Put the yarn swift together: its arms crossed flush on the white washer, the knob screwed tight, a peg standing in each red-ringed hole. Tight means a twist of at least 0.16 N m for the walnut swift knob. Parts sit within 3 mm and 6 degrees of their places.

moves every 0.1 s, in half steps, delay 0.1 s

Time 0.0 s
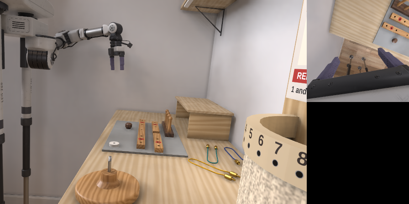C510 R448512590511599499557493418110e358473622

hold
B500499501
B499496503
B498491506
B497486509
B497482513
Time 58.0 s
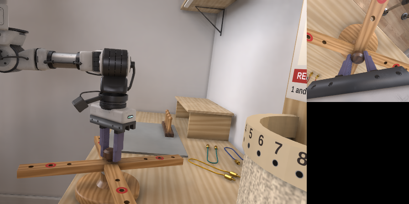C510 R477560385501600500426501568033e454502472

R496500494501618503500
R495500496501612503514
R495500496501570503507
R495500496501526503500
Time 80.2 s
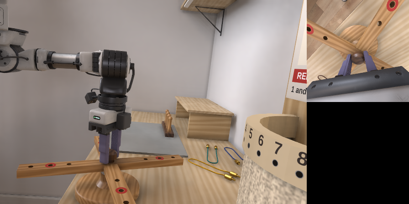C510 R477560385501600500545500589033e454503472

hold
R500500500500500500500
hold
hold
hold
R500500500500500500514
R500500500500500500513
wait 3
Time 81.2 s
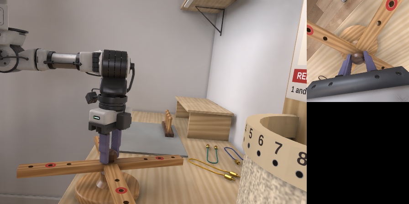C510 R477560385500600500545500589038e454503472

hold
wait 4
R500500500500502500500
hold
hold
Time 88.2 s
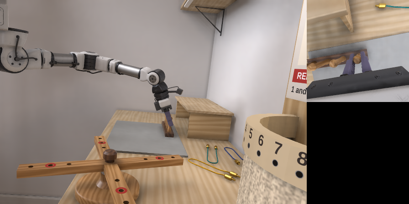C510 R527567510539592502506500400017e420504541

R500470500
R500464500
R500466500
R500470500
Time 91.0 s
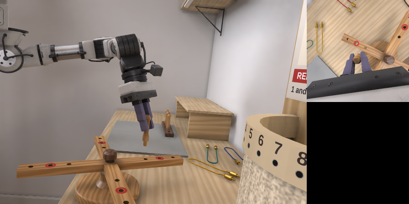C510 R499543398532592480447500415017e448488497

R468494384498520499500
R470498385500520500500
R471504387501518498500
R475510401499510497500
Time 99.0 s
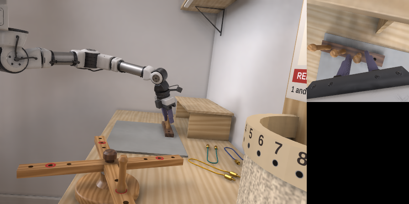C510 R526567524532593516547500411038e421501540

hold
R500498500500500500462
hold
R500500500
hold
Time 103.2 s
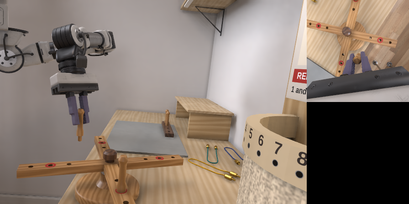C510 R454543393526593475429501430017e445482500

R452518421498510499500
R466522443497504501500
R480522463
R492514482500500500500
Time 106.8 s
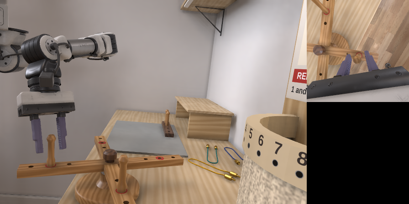C510 R446551372524593473424501435038e451486476

R514414526500494500500
R528416553500488500500
R541430581500480500500
R548454601500472500500
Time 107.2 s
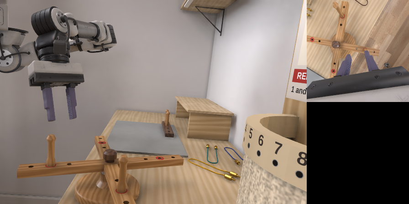C510 R451534381526593474428500430038e448478484

R552478613500470500500
R553494616500468500500
R553504616500468500500e462510592
R555510616500470500500
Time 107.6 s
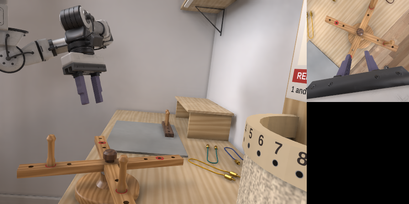C510 R462529406531593480446500416038e440475505

R555512616500470500500
R553512616500468500500
R553512616502468501500
R553512616503468499500
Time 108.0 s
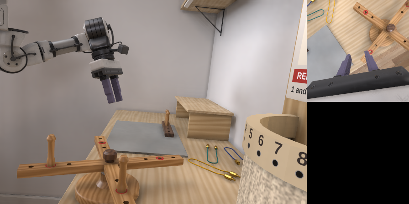C510 R474532431535593488468499405038e430478524

R553510616501468498500
R553510616500470500500
R553510617500470500500
R553512617501468498500
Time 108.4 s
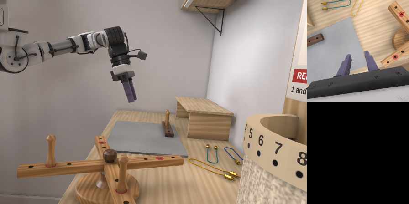C510 R486534457536593496490500400038e419481536

R553512616501468498500
R553512616502470501500
R553510617502470501500e480516518
R551510617501468498500
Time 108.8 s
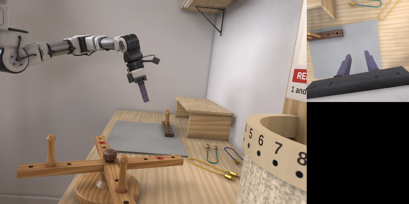C510 R497537483536593505514500401038e412483543

R552512615501468498500
R553514616501470498500
R553516616503470499500
R552522613503470499500
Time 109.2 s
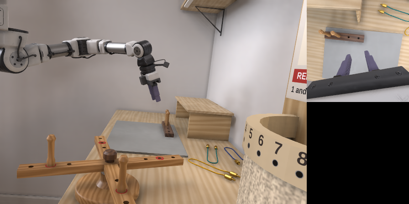C510 R509539509535593513537500407038e409487545

R552532609501474498500
R547544592501482498500
R540554572502490501500
R530554545
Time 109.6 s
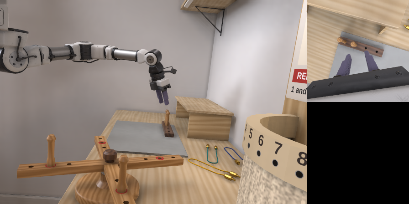C510 R519547531532593519552500415038e413492545

R518546521501498498500
R509530505
hold
hold
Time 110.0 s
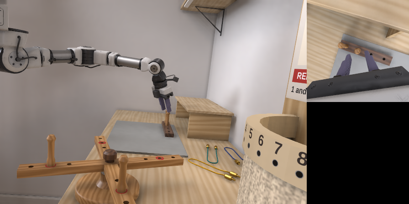C510 R523556536532593520554500416038e416497544

hold
R505514504
R510530508
R514542509
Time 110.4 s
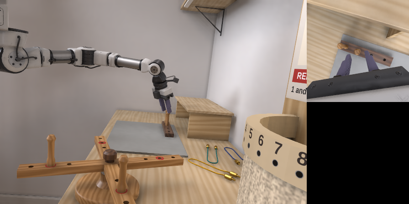C510 R523558536532593520554500416038e416498543

R514544509
R512536509
R509524505
R503514503
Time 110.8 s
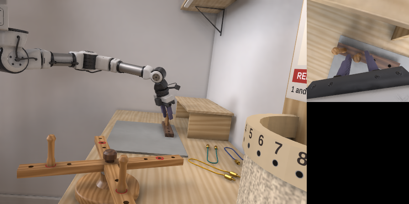C510 R526566538532593520554500416038e418503542

hold
hold
R500498500501500498462
hold
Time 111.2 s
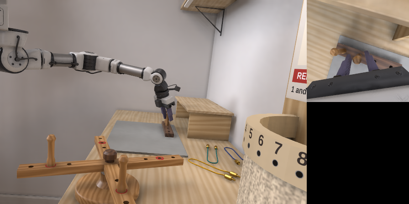C510 R526567538532592520554500416038e419504542

hold
hold
hold
hold
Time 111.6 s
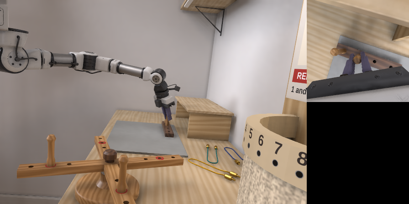C510 R526567538533592520554500416017e418504542

hold
R500492500
R500482500
R500470500
R500464500
R500464500
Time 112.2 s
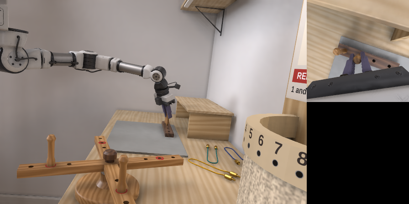C510 R526563538533592520554500416017e418502542

R500470500
R500482500
hold
hold
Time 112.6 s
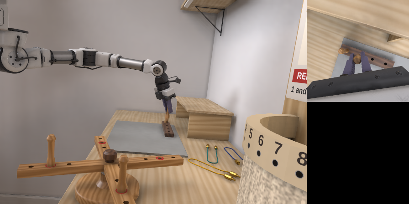C510 R526557538533592520554500416017e418499542

hold
R499490480
R494480457500502500500
R490478428500510500500
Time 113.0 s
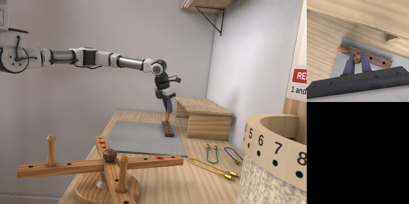C510 R526556535533592520553500415017e418498542

R488480406499516502500
R486482388499522502500
R483484379500528500500
R482486374500532500500
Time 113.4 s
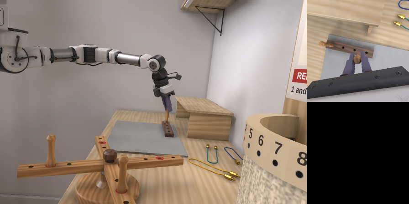C510 R523551514535592516541500409017e419495540

R484486375497532501500
R484486375497530501500
R482486374500532500500
R482486374500532500500
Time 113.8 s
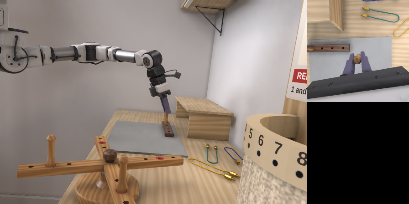C510 R519548486538592507519500402017e423492536

R484486375499530502500
R484486375499530502500
R482486374500532500500
R480486373498532499500
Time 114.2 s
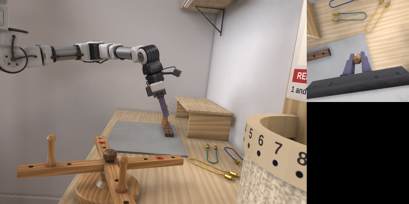C510 R516545458538593498495500400017e431491528

R482486376498530499500
R482488376500530500500
R482490374500532500500
R482494374500530500500
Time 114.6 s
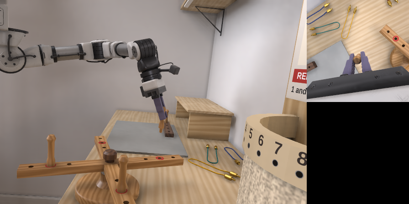C510 R512543431536593489471500404017e440490515

R481500378498528499500
R483508389498520499500
R487516408500510500500
R490520435
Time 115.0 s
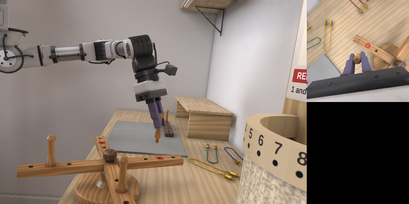C510 R508543405534593483455500411017e448491499

R492522459
R497514480
hold
hold
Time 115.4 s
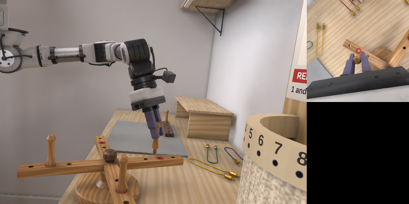C510 R507547397534593483454500411017e450492490

hold
R503500499
R505502498
R508504496
R510504495
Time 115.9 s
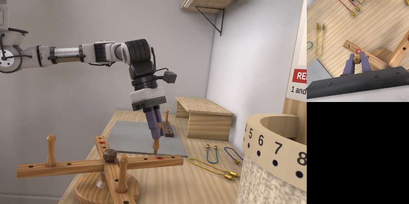C510 R507547397534593483454500411017e450493490

R510504495
R510504495
R510504495
R508504495
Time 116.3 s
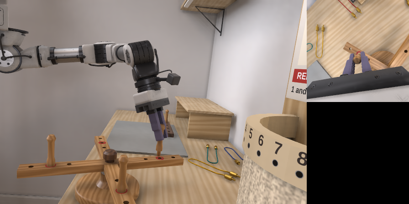C510 R510548396534593483454500411017e451493488

R505508498
R502510501
R500510500
R500510500
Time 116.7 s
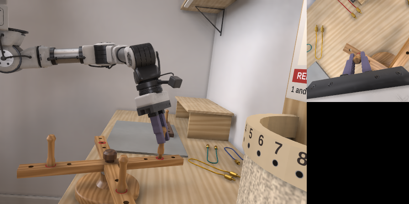C510 R511550395534593483454500411017e451494487

R500512500
R500512500
R500510500
R500510500
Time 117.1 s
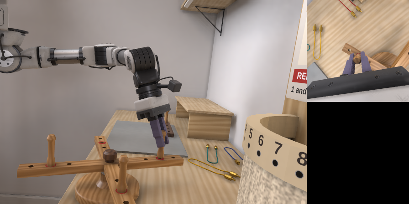C510 R511552395534593483454500411017e451496487

R500508500
hold
R500502500
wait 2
R500500500500500500521
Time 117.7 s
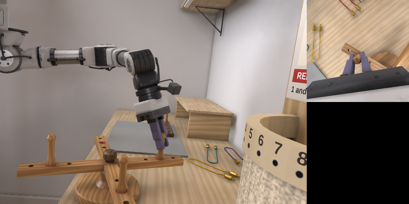C510 R511553395534593483454500411017e451496487

hold
hold
hold
hold
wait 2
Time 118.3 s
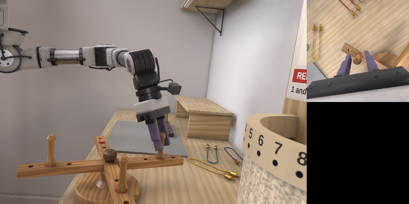C510 R511553395534593483454500411038e451496487

R500486500
R501462503
R501434513
R503414531500496500500
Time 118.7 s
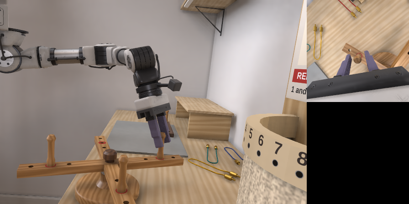C510 R511550395534593483454500411038e451495487

R504416559500492500500
R506432589500486500500
R507458613499482502500
R508482624499480502500e469498584
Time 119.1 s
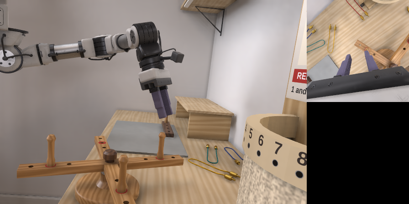C510 R511533408535592485460500408038e447486496

R508502629501480503500e465506585
R509514627502482501500
R509518627502482501500
R509518627499480502500
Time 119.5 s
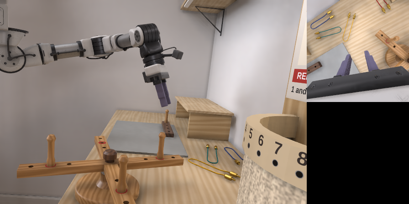C510 R513532436536593490474500404038e439486515

R509518627499480502500
R506518628502480501500
R506518628502480501500
R507518626499482502500
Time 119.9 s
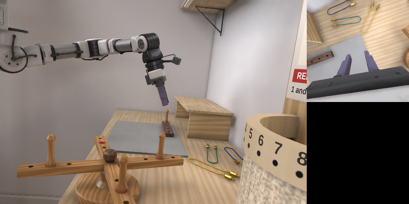C510 R515536464537593495488500401038e429488530

R509518627499482502500
R509518627502480501500
R507518626502480501500
R507518626500480500500
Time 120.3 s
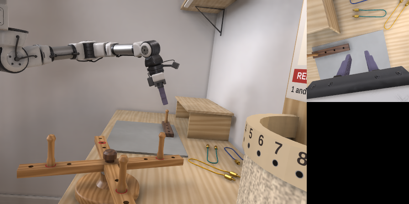C510 R516539492536593501503500400038e419491540

R506518628500480500500
R508518629501480503500
R509522625501482503500
R510526623500482500500
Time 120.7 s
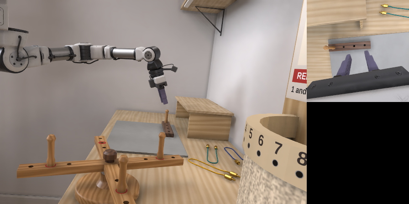C510 R518543520535594506518499402038e412493546

R511530615500486500500
R514536597502492501500
R514538567
R513538539
